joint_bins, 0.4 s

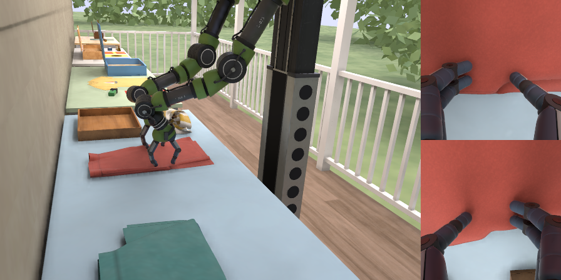R joints -14 19 52 10 -110 15, 469 -108 26, 0 0 -100, 100 -2 0, 53, tips 0 -36 145, 12 34 147, -12 34 146. L joints -16 21 49 10 -108 15, 472 92 25, 0 0 -100, -100 2 0, 52, tips 0 35 145, 12 -34 146, -12 -34 146. Torso joints 797. Base. Camera 764 1399 598, -33 -88 -34, -94 33 4

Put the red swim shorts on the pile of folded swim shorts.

128 130 122 128 132 127 107 128 128 128 128 128 128 128 128 128 128 131 120 128 133 127 106 128 128 128 128 128 128 128 128 128 128 128 128 128
